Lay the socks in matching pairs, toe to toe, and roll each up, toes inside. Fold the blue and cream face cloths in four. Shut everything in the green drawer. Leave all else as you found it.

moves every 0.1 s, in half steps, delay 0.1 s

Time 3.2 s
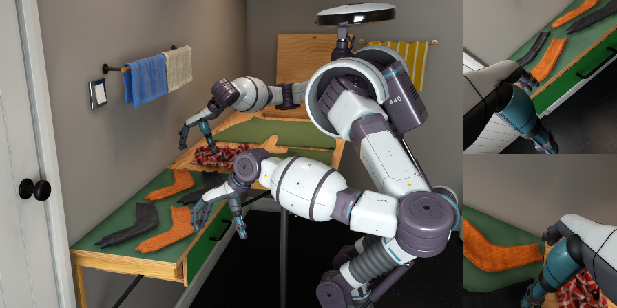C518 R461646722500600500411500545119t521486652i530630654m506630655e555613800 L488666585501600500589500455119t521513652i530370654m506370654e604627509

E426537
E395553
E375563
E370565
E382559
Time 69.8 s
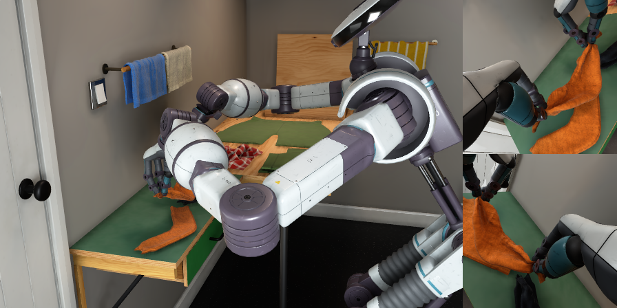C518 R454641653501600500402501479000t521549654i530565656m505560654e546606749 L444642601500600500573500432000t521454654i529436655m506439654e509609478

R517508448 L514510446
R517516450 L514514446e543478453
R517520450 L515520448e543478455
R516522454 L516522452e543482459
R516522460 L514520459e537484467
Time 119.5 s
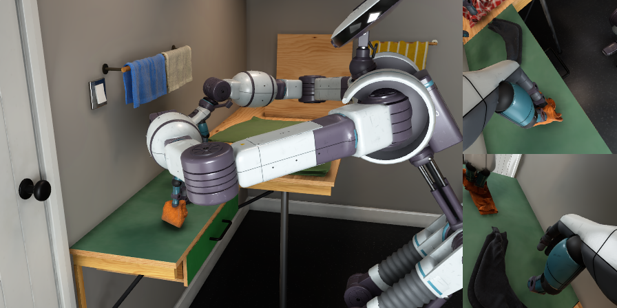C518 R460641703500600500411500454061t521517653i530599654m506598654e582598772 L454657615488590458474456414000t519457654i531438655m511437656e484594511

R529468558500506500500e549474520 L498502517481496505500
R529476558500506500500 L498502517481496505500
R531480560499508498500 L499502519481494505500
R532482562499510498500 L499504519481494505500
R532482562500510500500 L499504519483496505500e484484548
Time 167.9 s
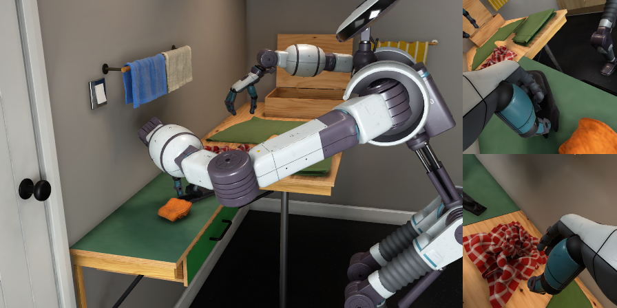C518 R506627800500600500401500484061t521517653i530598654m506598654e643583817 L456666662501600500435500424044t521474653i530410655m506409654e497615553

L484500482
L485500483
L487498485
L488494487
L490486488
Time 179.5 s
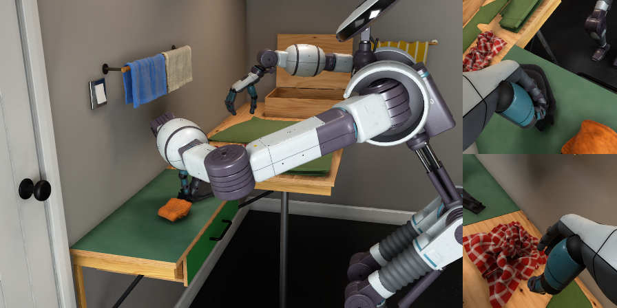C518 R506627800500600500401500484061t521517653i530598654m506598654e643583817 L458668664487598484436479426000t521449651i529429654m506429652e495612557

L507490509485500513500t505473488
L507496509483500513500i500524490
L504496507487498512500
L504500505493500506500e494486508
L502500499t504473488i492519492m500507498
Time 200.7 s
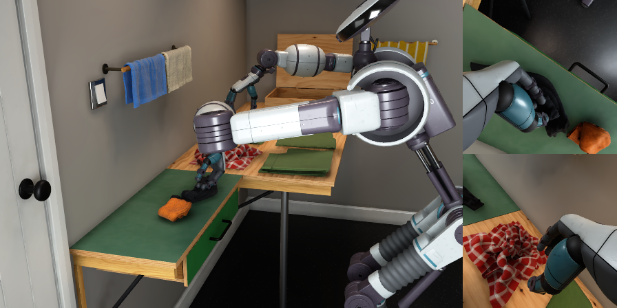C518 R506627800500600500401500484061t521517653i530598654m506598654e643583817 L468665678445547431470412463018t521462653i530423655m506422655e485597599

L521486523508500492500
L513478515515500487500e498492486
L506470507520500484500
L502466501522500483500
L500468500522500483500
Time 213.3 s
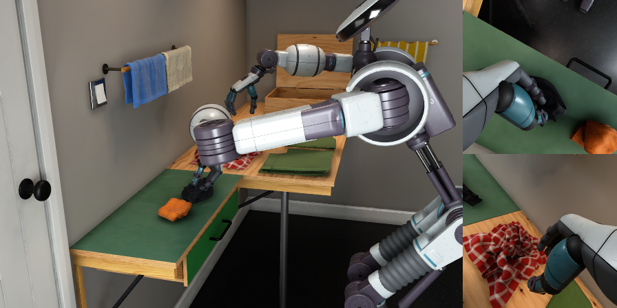C518 R506627800500600500401500484061t521517653i530598654m506598654e643582817 L465667675444558441460418458014t522459653i529424655m506424655e486601589

Lm500501500
hold
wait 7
L499500498510500491500t500504500i500496500m500496500
L499498498518500483500t500506500i500494500m500494500
L497498497521500479500
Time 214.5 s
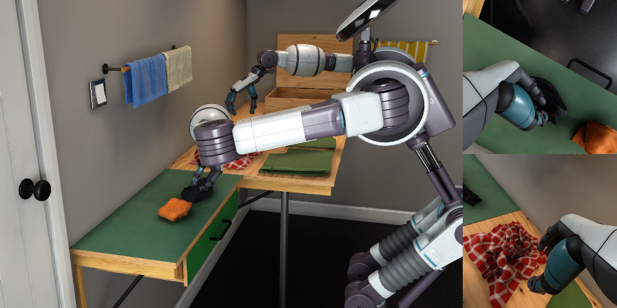C518 R506627800500600500401500484061t521517653i530598654m506598654e643582817 L465667675446563444457422455016t522460653i530424655m506423655e486603585

L497500497523500479500
L497502497523500479500
L497500497523500479500
L497500497523500479500
L497500497519500480500
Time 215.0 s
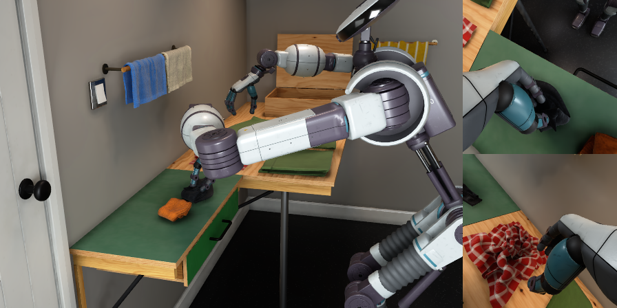C518 R506627800500600500401500484061t521517653i530598654m506598654e643582817 L465667675459581458444441441024t521464653i530420655m506419655e488607576

L497500497513500488500
hold
hold
hold
L498500499508500492500t500502500i500498500m500499500
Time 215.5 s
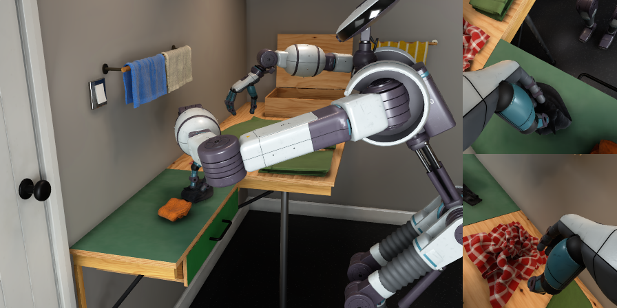C518 R506627800500600500401500484061t521517653i530598654m506598654e643582817 L465668675468588466439453436024t521464653i530420655m506419655e490609572

L496500495518502483500t500506500i500495500m500495500e509512474
L495502491523502477500t500508500i500492500m500492500
L494504493523500477500i500494500
L495504495523500479500
L495502495523500479500m500499500
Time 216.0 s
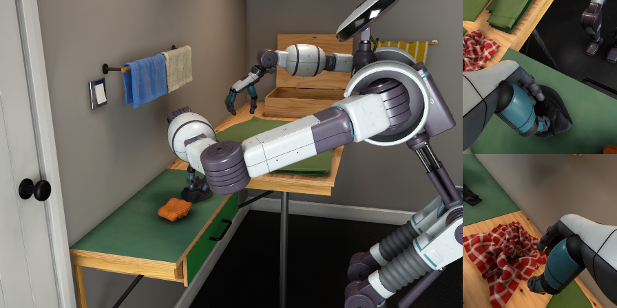C518 R506627799500600500401500484061t521517653i530598654m506598654e643582817 L465668674482596480433473431038t521471653i530413655m506412655e492613566

L495502495521500479500
L495504495521500479500
L496506495521500479500
L496504495519500480500e511520489
L496504495515500486500
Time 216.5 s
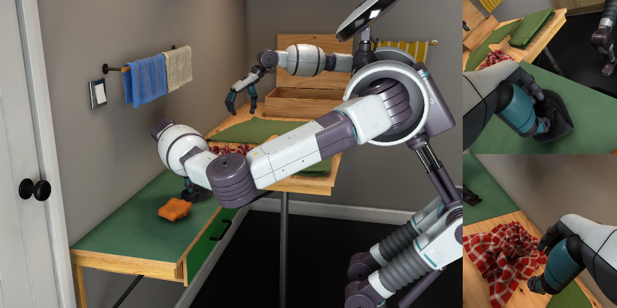C518 R506627800500600500401500484061t521517653i530598654m506598654e643582817 L464669674503600503430504428040t521472653i530412655m506411655e497622561

L497502497510500491500
L500502500505500495500
L500502500
hold
hold
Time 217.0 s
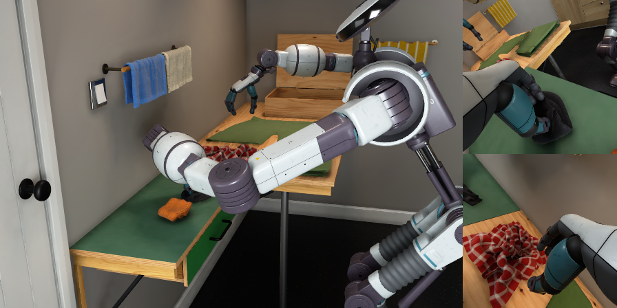C518 R506627800500600500401500484061t521517653i530598654m506598654e643582817 L464669674509599509431513429041t521473654i530412655m506411655e498623561

Lt500501501
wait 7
Lt500500499
L500502500
L500504500
hold
L501502502
L501502502
L500504500
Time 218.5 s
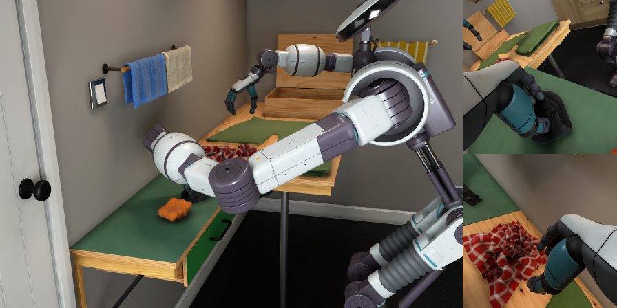C518 R506627800500600500401500484061t521517653i530598654m506598654e643583817 L464670674509599509431513429040t521473653i530412655m506411655e498624561

Lt501499501
hold
hold
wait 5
L500496500500500500500
L501490502t500500499
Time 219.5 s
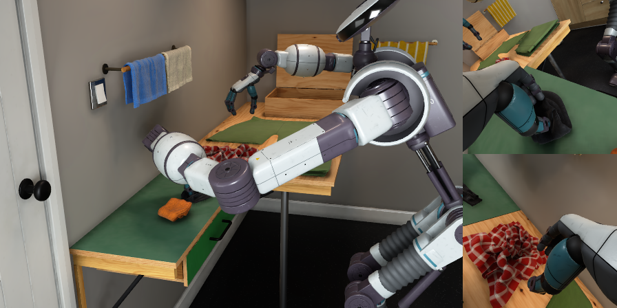C518 R506627800500600500401500484061t521517653i530598654m506598654e643583817 L464670674509599509431513429040t522472654i530412655m506411655e498623561

L501484502501500502500
L500478500499500502500
L499474498495498505500
L497476497493498506500
L494478493493500506500
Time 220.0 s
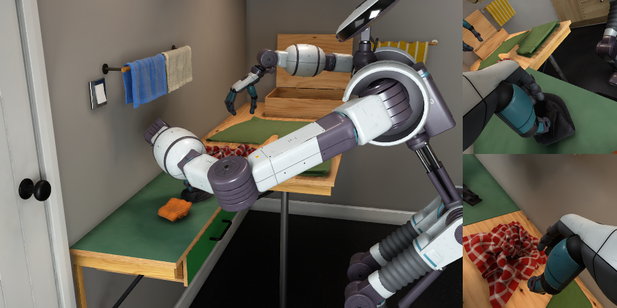C518 R506627800500600500401500484061t521517653i530598654m506598654e643583817 L464665674506600507431509428040t522472653i530412655m506411655e497620560

L489480491493500506500
L487484489493500506500
L489488489493500506500
L492492492
hold
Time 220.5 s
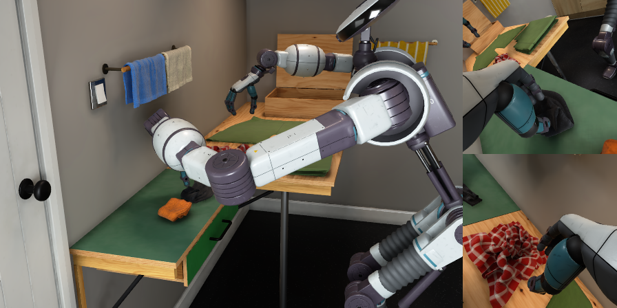C518 R506627800500600500401500484061t521517653i530598654m506598654e643582817 L461660671500600501431501428040t522472653i530412655m506411655e495616560

hold
hold
L492502492507500494500
L483504482515502486500
L479508479518502482500
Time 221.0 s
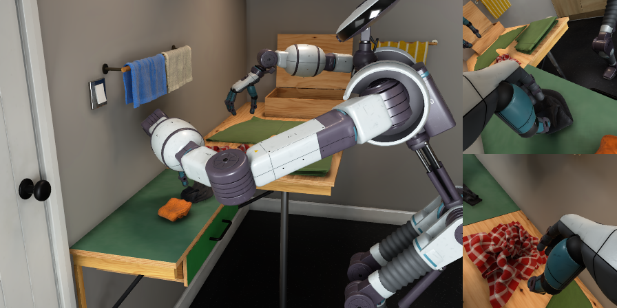C518 R506627800500600500401500484061t521517653i530598654m506598654e643582817 L459660670503600504431505428040t522472653i530412655m506411655e496617559

L483512484516500483500e507516496
L489516491516500483500
L495518495517500485500
L500524500515500486500
L501526502513500488500
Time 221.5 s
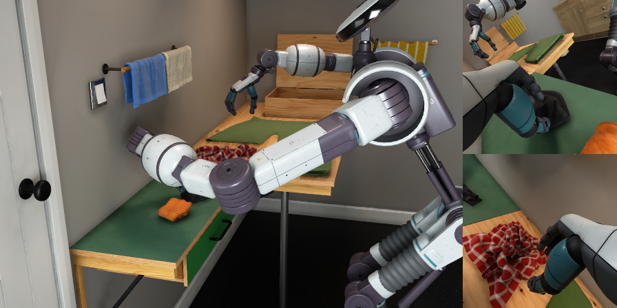C518 R506627800500600500401500484061t521517653i530598654m506598654e643583817 L457664667519596520433528431040t522472653i530412655m506411655e498623559

L501518502509500493500
L500506500
hold
hold
L508500506
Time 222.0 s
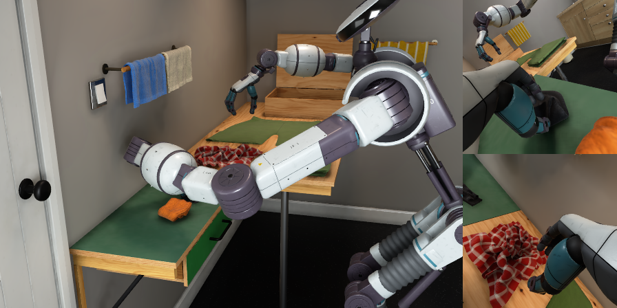C518 R506627800500600500401500484061t521517653i530598654m506598654e643583817 L457667668523594525435534432040t522472653i530412655m506411655e500627560

L514500513
L515500517
L515500517499500498500
L516500518
L515500517e499498502
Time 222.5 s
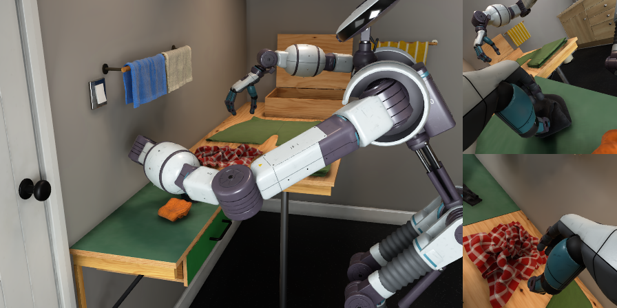C518 R506627800500600500401500484061t521517653i530598654m506598654e643583817 L461667671524594524435534432040t522472653i530412655m506411655e500628560

L517498516
L514498515
L509500510
L503500503
hold
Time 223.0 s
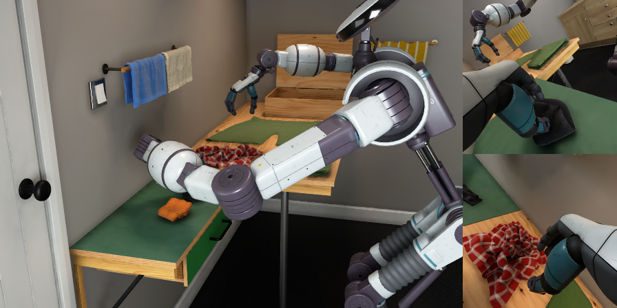C518 R506627800500600500401500484061t521517653i530598654m506598654e643582817 L464666675524594524435534432040t522472653i530412655m506411655e500628561

hold
L506498507
L513498515
L516498518
L517500518
L517500518500498500500
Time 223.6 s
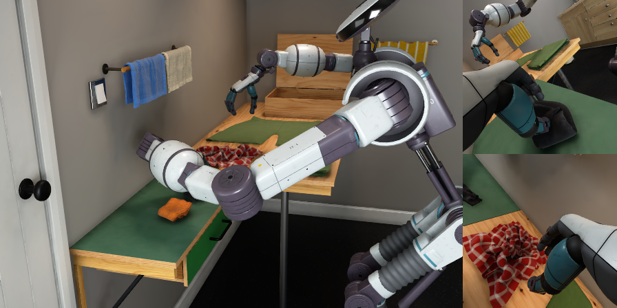C518 R506627800500600500401500484061t521517653i530598654m506598654e643582817 L467666678524594524435534432040t522472653i530412655m506411655e500629562

L516500518
L513500517
L513502517
L513504517
L512504513e499498502
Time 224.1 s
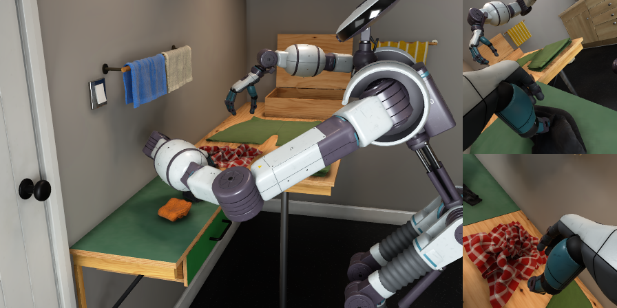C518 R506627800500600500401500484061t521517653i530598654m506598654e643582817 L471666682524594524435534432040t522472653i530412655m506411655e500630563

L506502507
L501500502
L500500500
hold
L500500500
L504500507
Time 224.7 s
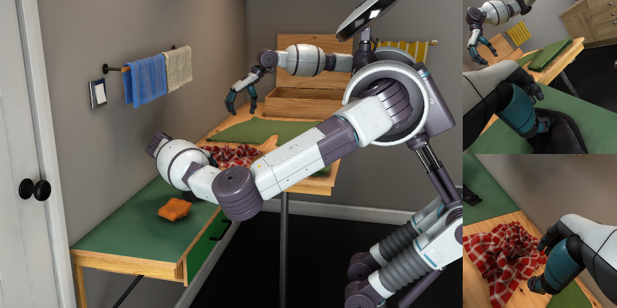C518 R506627800500600500401500484061t521517653i530598654m506598654e643582817 L472667684524594525435534432040t522472653i530412655m506411655e500630564

L508500512
L511500516501502502500
L509500516
L505500511
hold
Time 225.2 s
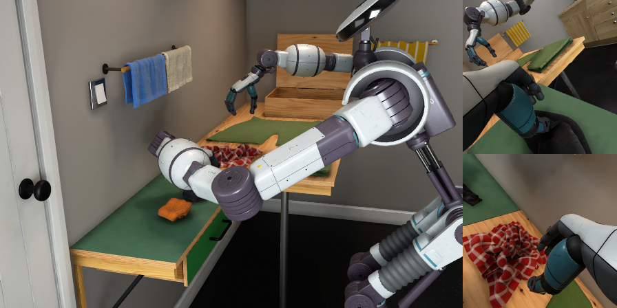C518 R506627800500600500401500484061t521517653i530598654m506598654e643582817 L474667688523594525434534432040t522472653i530412655m506411655e500631566

hold
L500476500i500502500m500502500
L500456500t500497501i500504500m500504500
L497458497498498501500
L495478489t499500500i500501500m500501500
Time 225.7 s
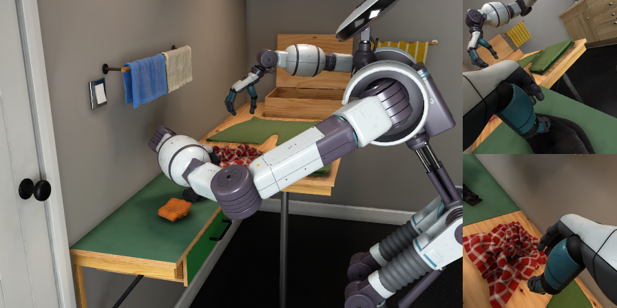C518 R506627800500600500401500484061t521517653i530598654m506598654e643582817 L474662688523594525435534432038t522472653i530414655m506413655e499629566

L484490471497500503500t500494499i500505499m500504499e495480483
L471494456493500506500t500499500i500501500m500501500
L465496448493500506500t500499500
L464500446495500505500
L465504450495500504500i500499500
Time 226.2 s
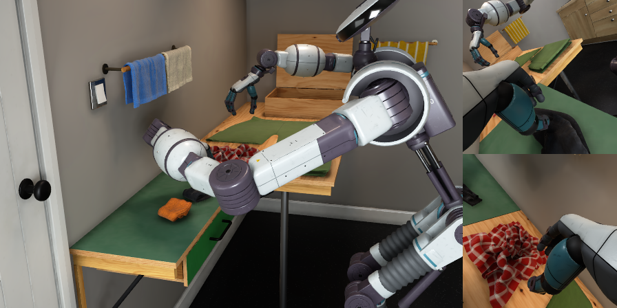C518 R506627800500600500401500484061t521517653i530598654m506598654e643582817 L469658679520596521434529431031t522468653i530417654m506416655e498624561

L467508455i500499500
L471514462e501492487
L473518470e501494489
L484512482
hold
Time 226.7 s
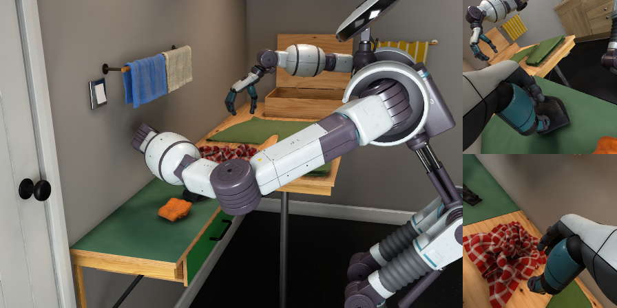C518 R506627800500600500401500484061t521517653i530598654m506598654e643583817 L460661668518596519434526430032t521468653i530416655m506416655e499623556

hold
hold
hold
L498512499t500502500i500498500m500498500
L497522497m500497500
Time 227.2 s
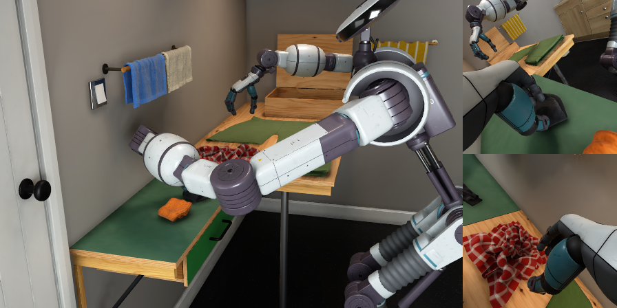C518 R506627800500600500401500484061t521517653i530598654m506598654e643583817 L459662667518597519433526430032t521468653i530416655m506416655e499623556

L499528496t500502500i500498500
L499528496
L497528497
L498524499
L499518498
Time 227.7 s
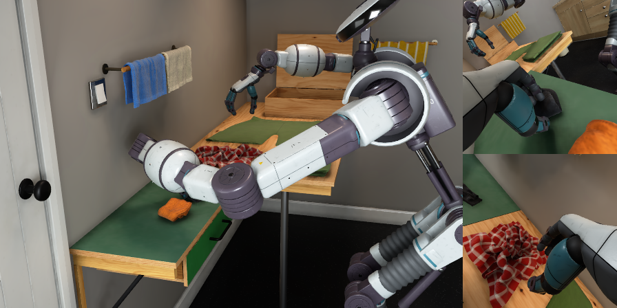C518 R506627800500600500401500484061t521517653i530598654m506598654e643583817 L459669666518597519434526430037t521471653i530414655m506413655e500626557

L499512498
L499506498
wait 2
Lt500498500i500502500m500502500
Lt500495500i500505500m500506500
hold
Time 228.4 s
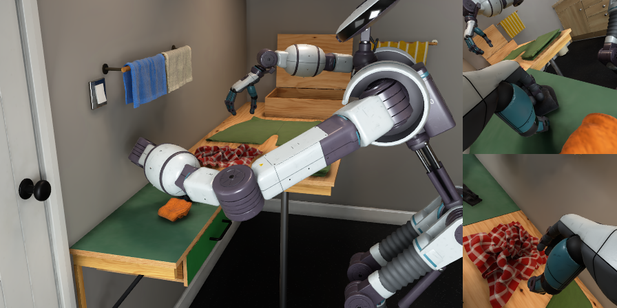C518 R506627800500600500401500484061t521517653i530598654m506598654e643583817 L459672665518597519433526430035t521470653i530414655m506414655e500627557

L501500502t500496500i500505500m500506500
Lt500496500i500505500m500506500
Li500505500m500506500
Lt500496500i500505500m500506500
L500502500t500496500i500505500m500506499
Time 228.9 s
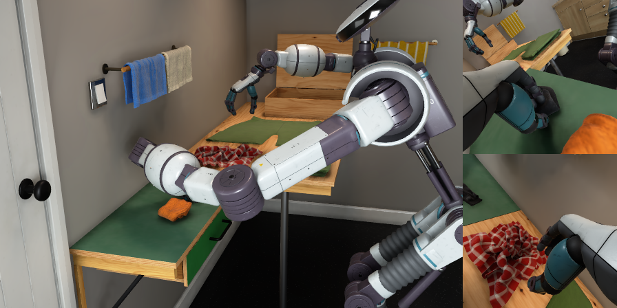C518 R506627800500600500401500484061t521517653i530598654m506598654e643583817 L459672666518597519433526430021t522464653i530422655m506423655e500627557

L500504500t500496500i500505500m500506499
L500504500t500496500i500506500m500506500
L500504500t500496500i500506500m500505500
Lt500495500i500506500m500505500
Lt500495500i500507499m500506499
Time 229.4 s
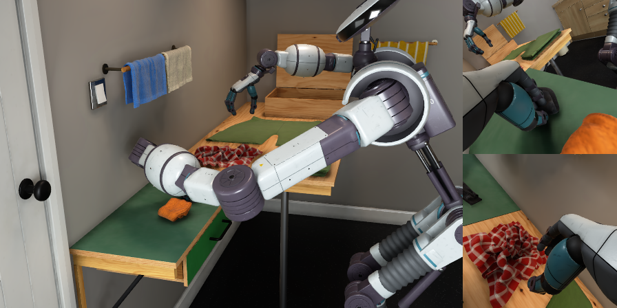C518 R506627800500600500401500484061t521517653i530598654m506598654e643583817 L459672666518597519433526430008t522459653i530429655m506430655e501627557

L500504500t500495500i500507499m500506499
Lt500494499i500507499m500506499
Lt500492499i500507499m500503499
Lt501485495i499510496m500505497
Lt502472490i499519492m501510495
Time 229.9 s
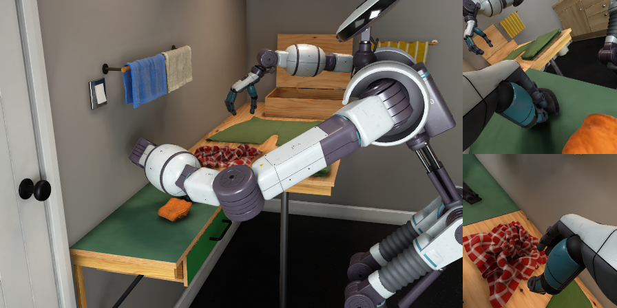C518 R506627800500600500401500484061t521517653i530598654m506598654e643583817 L459672666518597519433526430001t522456654i530434656m506434655e501627557

Lt504461483i498526488m501514493
hold
L500504500
hold
L501504502
hold
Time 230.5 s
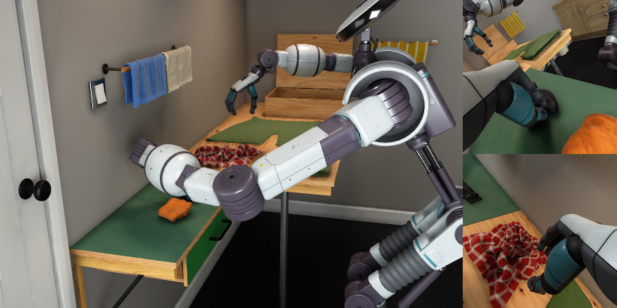C518 R506627800500600500401500484061t521517653i530598654m506598654e643583817 L459672666518597519433526430000t521454654i531434656m505438654e501627557

Li498527488m502511495
L501504502
Lt505462483
L502504501i499527487m502511494
Lt505461483
L501502502
hold
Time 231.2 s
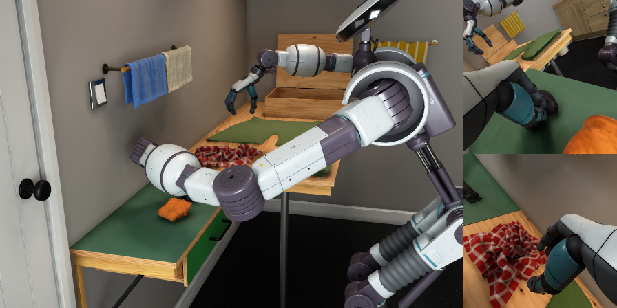C518 R506627800500600500401500484061t521517653i530598654m506598654e643583817 L459672666518597519433526430000t520454654i529435656m503440654e501627557

L501504502
hold
hold
L501498502499500502500
L503494503495500505500
L505490505492500508500
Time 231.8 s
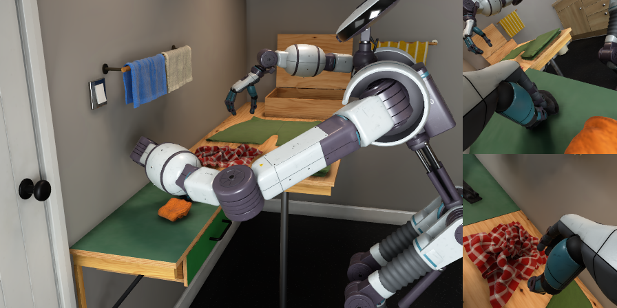C518 R506627800500600500401500484061t521517653i530598654m506598654e643583817 L459671666517597518433524430000t521453654i530434656m503440654e500627557

L506486507490498509500
L507478509487496512500
L507476509483494513500
L509474510482494516500
L510474512482494516500
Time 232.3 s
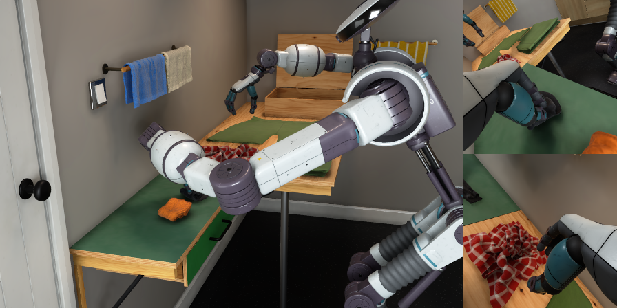C518 R506627800500600500401500484061t521517653i530598654m506598654e643583817 L461667668506600506434508425000t520454654i530435656m503440654e499622556

L510476512482492516500
L510478512482492516500
L511478511481494514500e484466511
L510480512481494514500
L510480512482494516500
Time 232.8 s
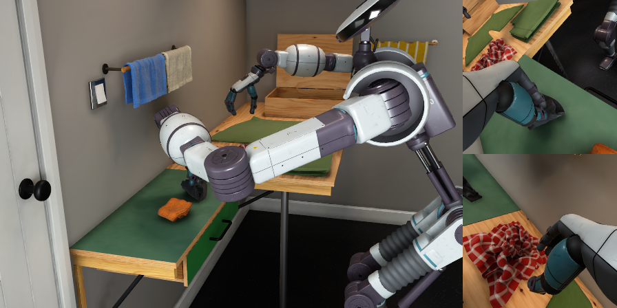C518 R506627800500600500401500484061t521517653i530598654m506598654e643583817 L463660670491599487439485422000t520454654i530435656m503440653e495614558

L511484511480492516500
L512486513480492516500
L510486514483494513500
L507492509490496507500
hold
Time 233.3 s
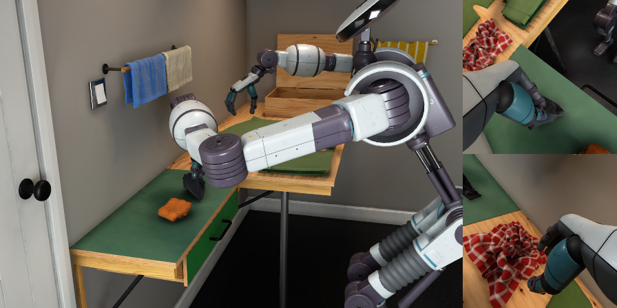C518 R506627800500600500401500484061t521517653i530598654m506598654e643583817 L465656672479593470448463423000t520454654i530435655m504440653e491607564

hold
L499500498
hold
hold
hold
hold
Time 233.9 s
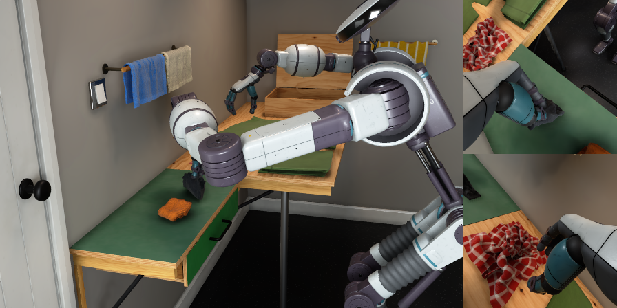C518 R506627800500600500401500484061t521517653i530598654m506598654e643583817 L465656673479593469448463423000t520454654i530435655m504440653e491606565

hold
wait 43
L502498506491496505500
L501494510482494511500
L502492514477492515500
L502492516475490513500
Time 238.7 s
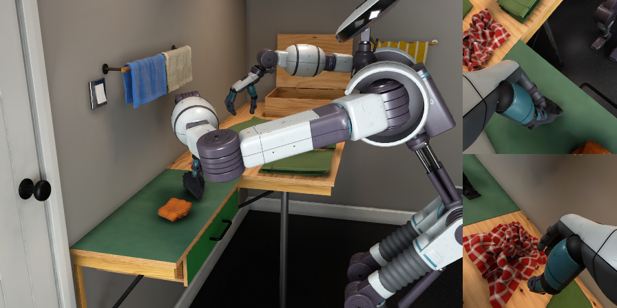C518 R506627799500600500401500484061t521517653i530598654m506598654e643583817 L465655673476589461453454425000t520454654i530435655m504440653e489605569

L500494516475488513500e484470554
L500496516475488515500e485468558
L500498516473490516500
L500500516473490514500
L501502518474490511500
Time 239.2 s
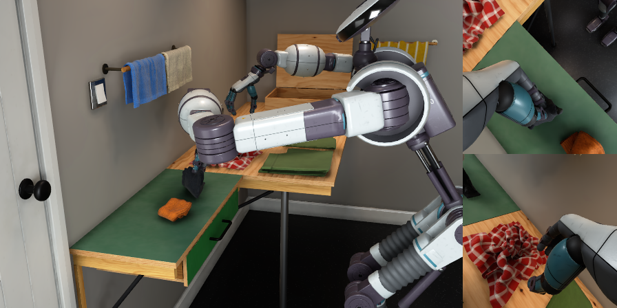C518 R506627799500600500401500484061t521517653i530598654m506598654e643583817 L465654677470572438468431435000t520454654i530436655m504441653e485598583

L501504518474490511500e493468564
L499506519474490511500e493450571
L499502519474490509500e496448574
L499506519474488509500e501454577
L499506519474490509500e505456576
